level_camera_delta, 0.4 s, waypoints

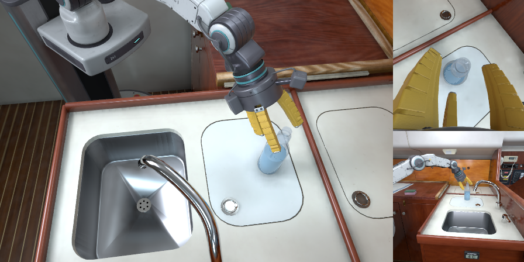R 183 504 303, 48 77 -42, -28 -32 -91, 72. Camera 1526, 1 85 53, 100 -1 0

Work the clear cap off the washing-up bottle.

R504506496500500500479
